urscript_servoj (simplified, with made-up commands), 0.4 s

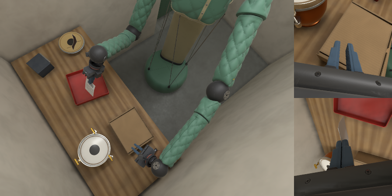R joints 16 10 5 115 1 -103 -73, 751 -381 1056, 47 -16 -87, -81 32 -49, 0. L joints 59 8 -47 35 93 -83 87, 983 8 957, -20 -74 -64, -97 26 1, 14. Torso joints 890. Base. Camera 986 -14 2002, -29 -3 -96, -40 91 9
right: servoj([0.2721, 0.1697, 0.0870, 2.0119, 0.0226, -1.7907, -1.2813])
right: rq_move(255)
left: servoj([1.0212, 0.1386, -0.8199, 0.6163, 1.6215, -1.4564, 1.5154])
left: rq_move(223)
set_torso([0.890])
set_base([0.000, 0.000, 0.0000])

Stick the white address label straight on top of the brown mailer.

right: servoj([0.2781, 0.0752, -0.0718, 1.9811, -0.1833, -1.6663, -1.1401])
left: servoj([1.0210, 0.1392, -0.8198, 0.6180, 1.6215, -1.4565, 1.5165])
set_base([0.000, 0.000, 0.0002])
